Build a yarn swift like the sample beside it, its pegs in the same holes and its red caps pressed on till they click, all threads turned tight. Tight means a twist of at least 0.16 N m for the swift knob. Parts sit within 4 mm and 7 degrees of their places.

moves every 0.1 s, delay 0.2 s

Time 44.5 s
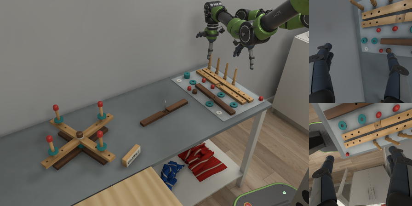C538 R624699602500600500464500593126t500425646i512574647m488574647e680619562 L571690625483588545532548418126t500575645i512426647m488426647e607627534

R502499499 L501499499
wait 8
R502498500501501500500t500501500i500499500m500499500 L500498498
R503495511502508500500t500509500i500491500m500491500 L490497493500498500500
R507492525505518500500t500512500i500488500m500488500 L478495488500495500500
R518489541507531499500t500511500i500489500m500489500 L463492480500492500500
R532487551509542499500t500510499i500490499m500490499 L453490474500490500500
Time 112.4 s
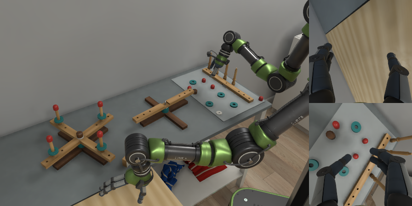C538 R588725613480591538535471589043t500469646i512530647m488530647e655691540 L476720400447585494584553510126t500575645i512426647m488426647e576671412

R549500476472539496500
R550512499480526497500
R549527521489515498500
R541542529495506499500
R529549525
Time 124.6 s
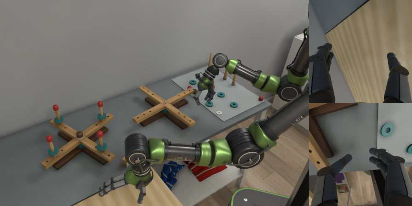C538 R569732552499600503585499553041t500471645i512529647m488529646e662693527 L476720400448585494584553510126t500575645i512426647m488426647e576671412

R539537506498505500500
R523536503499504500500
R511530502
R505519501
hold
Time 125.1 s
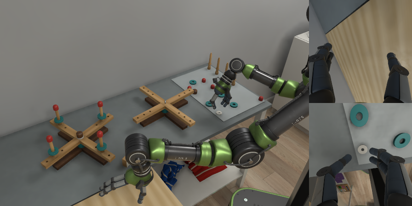C538 R590743556500600500588500547042t500470645i512529647m488529646e678692518 L476720400447585494584553510126t500575645i512426647m488426647e576671412

hold
hold
R501500500
hold
R501500500
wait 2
R501505500t500502500i500497499m500498500
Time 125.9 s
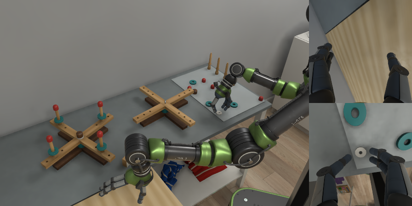C538 R591748556500600500589500546042t500470645i512529647m488529646e679691517 L476720400448585494584553510126t500575645i512426647m488426647e576671412

R501510500t500511497i500490497m500492498
R500513500t500504499i500496499m500497500
R500513500t500513497i500489498m500490498
Rt500496502i500503501m500502501
Ri500504501m500503501
hold
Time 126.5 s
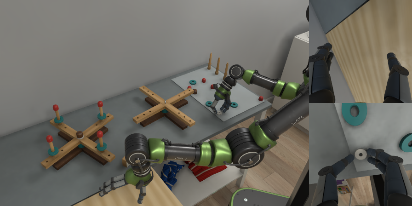C538 R590751556500600500589500546029t500477644i512523645m488524646e679691517 L476720400448585494584553510126t500575645i512426647m488426647e576671412

Rt500494501i500504501m500504501
Rm500504501
Rt500499500
Ri500503501m500504501
hold
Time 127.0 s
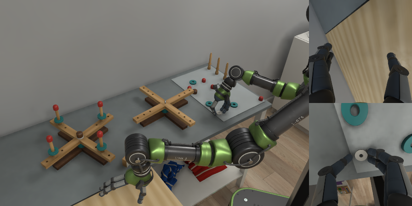C538 R590752556500600500589500546036t500472645i512525646m488524646e679691517 L476720399448585494584553510126t500575645i512426647m488426647e576671412

Rm500505501
Ri500503501
hold
Ri500504501
Rt500504500i500498501m500499501
R502500501t500512500i500490501m500489501
R502498501t500508498i500494499m500495499
Rt500519493i500483495m500484495
Rt500525488i500478491m500478491
Rt500518493i500484495m500484495
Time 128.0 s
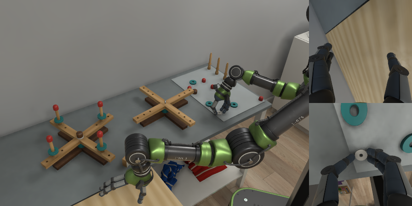C538 R591752556500600500589500546024t500480645i512521647m488521647e679691517 L476720400447585494584553510126t500575645i512426647m488426647e576671412

Ri500486495
Rt500516493i500485495m500485495
Rt500517492i500485494
Rt500518492i500484494m500484494
R501498500t500519491i500484493
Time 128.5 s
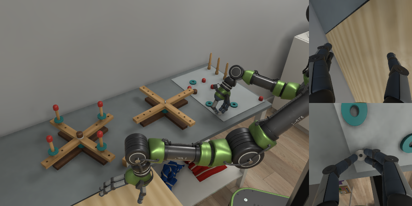C538 R590751556500600500589500546014t500485643i512516646m488517646e679691517 L476720400447585494584553510126t500575645i512426647m488426647e576671412

R499487500
R495474500t500520490i500482492m500483493
R481460501
R465452501t500522489i500481492m500481492
R447454501
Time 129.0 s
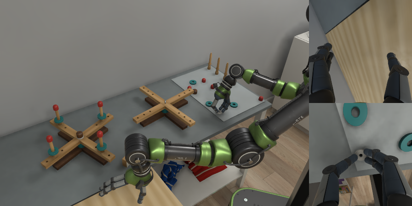C538 R590748556500600500589500546014t500485643i512516646m488517646e679692517 L476720400448585494584553510126t500575645i512426647m488426647e576671412

R434461501t500523488i500480491m500480491
R425470501
R420478501t500525487i500479490m500479491
R418484501
R418488501t500526486i500478490m500478490
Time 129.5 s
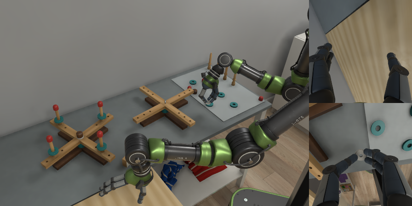C538 R569732556500600500589500546014t500485643i512516646m488517646e662693527 L476720400448585494584553510126t500575645i512426647m488426647e576671412

R418491501t500526485i500477489m500477489
R419494501
R426496501
R436498501
R452500501
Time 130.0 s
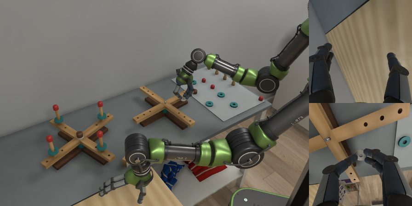C538 R536728556501600500589499546014t500485643i512516646m488517646e633686537 L476720400448585494584553510126t500575645i512426647m488426647e576671412

R468502501
R483502501
hold
R498501500
hold
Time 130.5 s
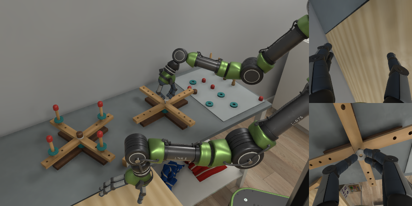C538 R517728556500600500589500546014t500485643i512516646m488517646e616677540 L476720400448585494584553510126t500575645i512426647m488426647e576671412

hold
hold
hold
R501500501500500499500
R501501501501500498500
R500503501
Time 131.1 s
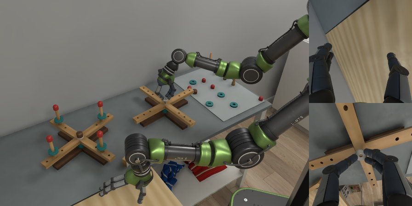C538 R516729556500600500589500546014t500485643i512516646m488517646e615677540 L476720400448585494584553510126t500575645i512426647m488426647e576671412

R500504500
R501506500
R501506500
R502507500
R501507500
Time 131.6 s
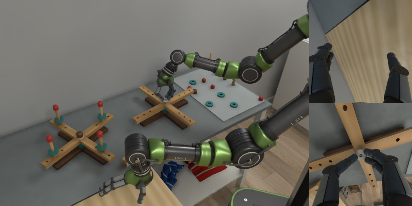C538 R516730556502600501589498546014t500485643i512516646m488517646e614676540 L476720400448585494584553510126t500575645i512426647m488426647e576671412

R501508500
R501507500
R501506500
R501506500
R501505500
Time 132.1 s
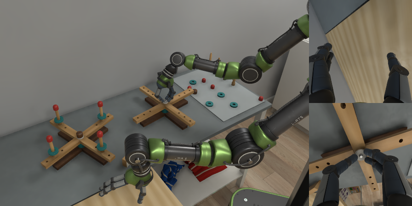C538 R516733556502600501589498546014t500485643i512516646m488517646e614676540 L476720400448585494584553510126t500575645i512426647m488426647e576671412

hold
hold
hold
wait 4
Rt500524487i500479490m500479490
Rt500510495i500492496m500491496
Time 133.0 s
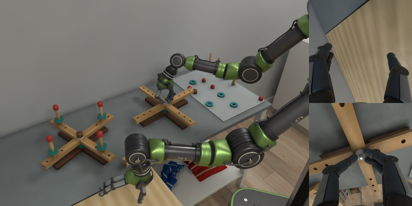C538 R516735556502600501589498546014t500485643i512516646m488517646e614676540 L476720400448585494584553510126t500575645i512426647m488426647e576671412

Rt500493501i500506500m500505500
R501499502t500487503i500511501m500510501
R504496510501501500500t500484503i500513501m500512501
R507492523501501499500t500490502i500509501m500509501
R514492543501502498500i500503500m500503500
R520495561501502497500
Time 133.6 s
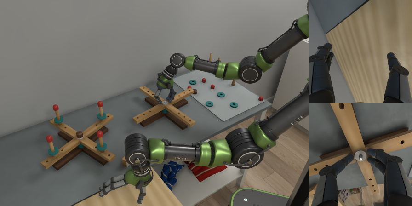C538 R516735558502600502589498546035t500473645i512526647m488526646e614676540 L476720399448585494584553510126t500575645i512426647m488426647e576671412

R530498572501503496500t500501500
R539499574502503496500
R551499569502503496500
R562500560502503495500
R571503549502503495500
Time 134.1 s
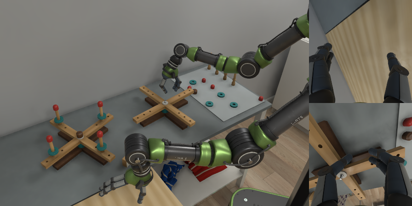C538 R526733582506600503590493542038t500472646i512527647m488527646e616675549 L476720400448585494584553510126t500575645i512426647m488426647e576671412

R576507538502503495500
R571513528502503496500
R561520519501502496500
R543524511501502497500
R525524506
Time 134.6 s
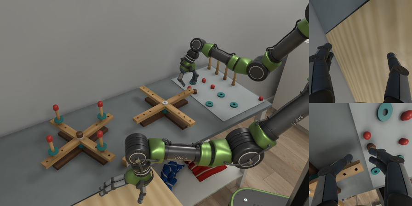C538 R553736600512599505591487539038t500472646i512527647m488527646e630681552 L476719400447585494584553510126t500575645i512426647m488426647e576671412

R512518502
hold
hold
hold
hold
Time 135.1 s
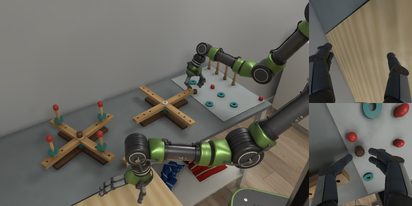C538 R561744602514599506592485537038t500472646i512527647m488527646e636684550 L476720400448585494584553510126t500575645i512426647m488426647e576671412

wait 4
R500499500
hold
hold
hold
R500508499
R500515499
R501520499
R501518500
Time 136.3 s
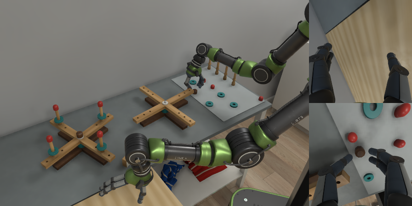C538 R561745602514599506592485537038t500472646i512527647m488527646e636684550 L476720400447585494584553510126t500575645i512426647m488426647e576671412

R501512500
R501506500
hold
hold
hold
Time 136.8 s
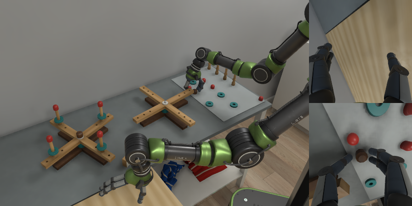C538 R561750602514599506592485537038t500472646i512527647m488527646e636684551 L476720400448585494584553510126t500575645i512426647m488426647e576671412

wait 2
Rt500508500i500492500m500492500
Rt500512500i500488500m500488500
Rt500508500i500492500m500492500
Rt500509497i500493498m500493498
Rt500520491i500486494m500486494
R500497500t500530483i500477489m500477489
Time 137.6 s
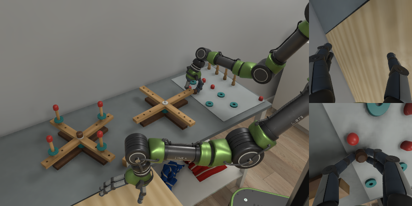C538 R561751602514599506592485537023t500479646i512520647m488520647e636684551 L476720400447585494584553510126t500575645i512426647m488426647e576671412

R500486500t500530483i500475489m500475489
R500471501501498500500t500530484i500474489m500474489
R498459507506492501500
R494454515511483502500
R485457523519471503500i500474488
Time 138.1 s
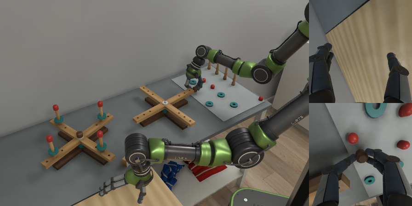C538 R561746603514599507591485538019t500483644i512519646m488519646e636684550 L476720400448585494584553510126t500575645i512426647m488426647e576671412

R476464528525460504500
R466470527529454505500
R459473522530451505500
R454474515530449505500
R451473508530448504500
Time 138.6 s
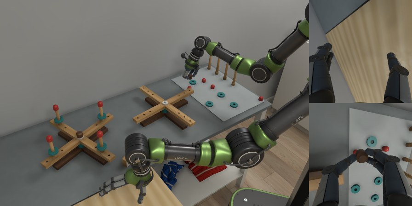C538 R552731613498592538567473569019t500483644i512519646m488519646e633683551 L476720400448585494584553510126t500575645i512426647m488426647e576671412

R449474500530448504500
R447475493530448503500
R447477485529448503500
R448477478529448502500
R451479471529447502500
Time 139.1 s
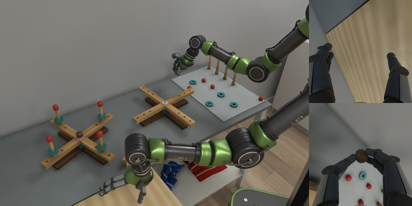C538 R531720615458571557514443581019t500483644i512519646m488519646e629682550 L476720400447585494584553510126t500575645i512426647m488426647e576671412

R453481465528447501500
R458485459528447501500
R462487455528447500500
R467491451528447500500
R472494448528447499500
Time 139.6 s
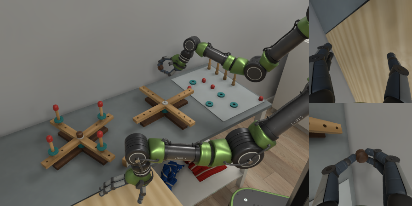C538 R510712601421550535467417545019t500483644i512519646m488519646e625680549 L476720400448585494584553510126t500575645i512426647m488426647e576671412

R479498446528447498500
R484501446528447497500t500528485i500473488m500473488
R490505447528447497500
R495508448528447496500
R502511451528447495500
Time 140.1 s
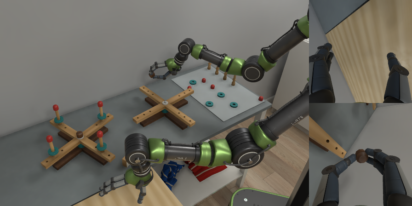C538 R500711580412547490456412480019t500483644i512519646m488519646e621679546 L476720400448585494584553510126t500575645i512426647m488426647e576671412

R506513454528447495500
R511515460528448494500
R514516465528448494500
R517517471529448493500
R519517477529448492500
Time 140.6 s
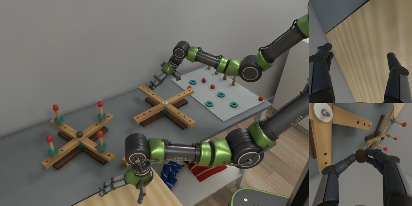C538 R501716560437563454487433427019t500483644i512519646m488519646e616677544 L476720400448585494584553510126t500575645i512426647m488426647e576671412

R520516484529448491500
R520515490529448491500
R519513497529449490500
R518511502529449490500
R515508507528452490500
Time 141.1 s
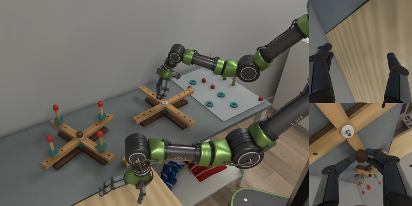C538 R509724552480587454541465416019t500483644i512519646m488519646e612674540 L476720400448585494584553510126t500575645i512426647m488426647e576671412

R511505510526456491500
R508504510521465492500
R505504508515475494500
R503502505509486497500t500528486
hold
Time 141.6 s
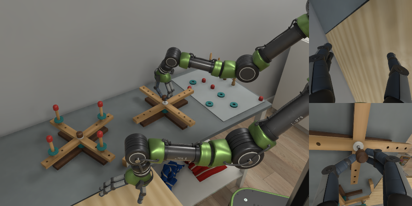C538 R515727555511598486581483444019t500483644i512519646m488519646e609673537 L476720400448585494584553510126t500575645i512426647m488426647e576671412

R502500501502497499500
hold
hold
hold
hold
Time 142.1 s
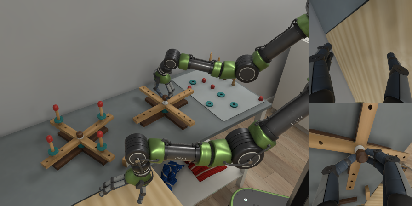C538 R515728557514599493586484451019t500483644i512519646m488519646e608672536 L476720400448585494584553510126t500575645i512426647m488426647e576671412

hold
R502500501499500499500
R502501501
R502502502499500498500
R502503502
R501504501
R501505501
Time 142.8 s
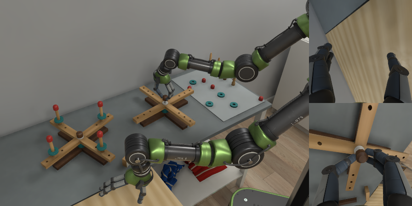C538 R516729557516598492586482451019t500483644i512519646m488519646e607672536 L476720400448585494584553510126t500575645i512426647m488426647e576671412

R501505500
R502505500
R502506500
R502506500t500527487i500473487m500472487
R501506501
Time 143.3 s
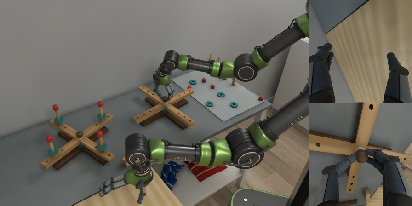C538 R516731557517598492585481451019t500483644i512519646m488519646e607671537 L476720400448585494584553510126t500575645i512426647m488426647e576671412

R501504501
R501503501500500500500
hold
hold
hold
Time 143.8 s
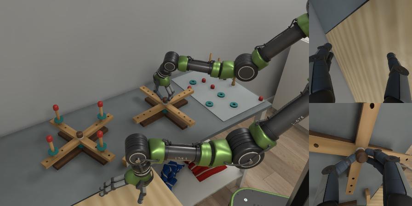C538 R516732557517598492585481451019t500483644i512519646m488519646e607671537 L476720399447585494584553510126t500575645i512426647m488426647e576671412

R501500501
hold
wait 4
R501503501500511500500
R502506502500524500500
R503507502500542500500
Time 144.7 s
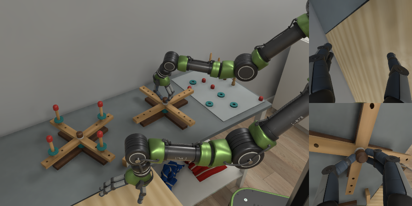C538 R516732557517598492585481451019t500483644i512519646m488519646e607671537 L476720399447585494584553510126t500575645i512426647m488426647e576671412

R504506502500557500500
R504506503500567500500
R504506503500572500500
R505506502501573500500
R505506501501574500500
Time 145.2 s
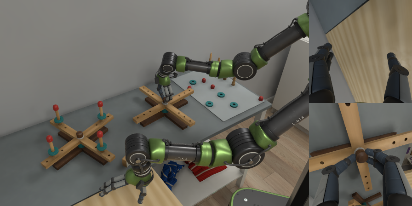C538 R516732557510598483547481414019t500483644i512519646m488519646e604669536 L476720399447585494584553510126t500575645i512426647m488426647e576671412

R505506501501574499500
R504506500500574499500
R504506500500574499500
R504506499500572499500t500530483i500475489m500475489
R504506499500563499500
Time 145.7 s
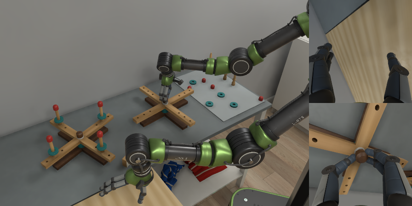C538 R517732557491598483453480414019t500482644i512519645m488519646e598663537 L476719399447585494584553510126t500575645i512426647m488426647e576671412

R503506500500550499500
R503506500500533499500
hold
R502505501499508499500
hold
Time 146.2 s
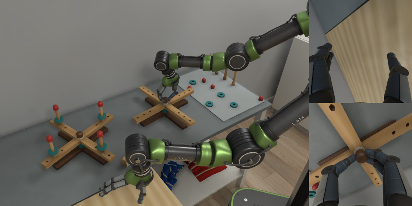C538 R517732557481598494406481472019t500483643i512519645m488519646e595659539 L476720399447585494584553510126t500575645i512426647m488426647e576671412

hold
hold
hold
R502502501t500516494i500487496m500487496
R502500501500498500500t500499500i500499500m500499500
R502499502501489499500t500499500i500501500m500501500
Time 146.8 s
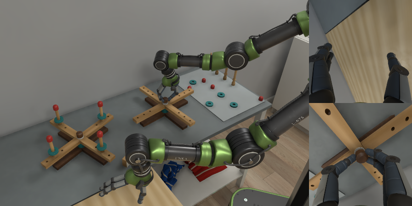C538 R517732557482598495404481479019t500483643i512519645m488519646e594658540 L476720399447585494584553510126t500575645i512426647m488426647e576671412

R501499502501476499500t500498500i500502500m500502500
R501499502501458499500t500497500i500503500m500504500
R500498502502443499500i500503500
R500497502502433499500
R499497502503428499500
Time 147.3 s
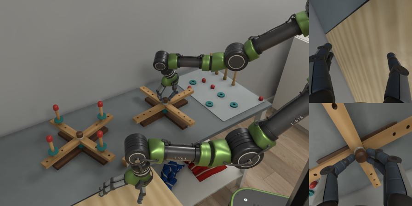C538 R517732557484598492411482459025t500479644i512522646m488521646e595659539 L475720400448585494584553510126t500575645i512426647m488426647e576671412

R500498502502427499500
R500498501502426500500t500498500i500501500m500502500
R500499501501426500500t500497501i500502500
R500499501501425501500t500497501
R500499501501426501500t500497501
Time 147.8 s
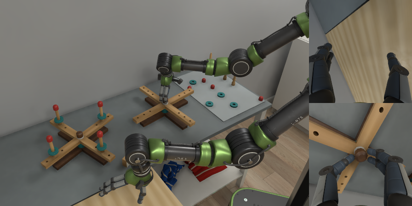C538 R516732557497599483482483403030t500477644i512524646m488524646e600665536 L476720399448585494584553510126t500575645i512426647m488426647e576671412

R500499501501428501500i500501501
R500499501501437501500t500498501
R500499501501450501500
R500499501501468502500
hold
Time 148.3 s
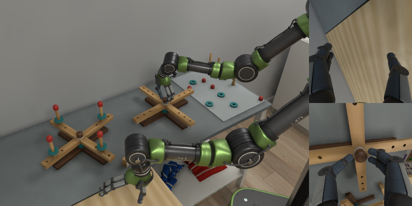C538 R516732557512599488572483432035t500473645i512526647m488526646e607672536 L476720400448585494584553510126t500575645i512426647m488426647e576671412

R501500501500493501500
hold
hold
hold
hold
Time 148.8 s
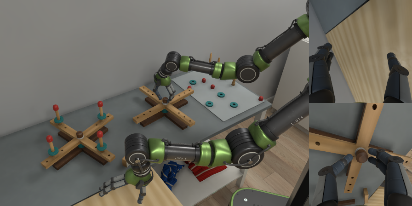C538 R516732557514599493588485455036t500472646i512526647m488526646e609673536 L476720400448585494584553510126t500575645i512426647m488426647e576671412

hold
R502499500m500501501
hold
R503499500
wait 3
R501499500t500505500i500495500m500495500
Rt500512500i500489500m500488500
Rt500509498i500493498m500492498
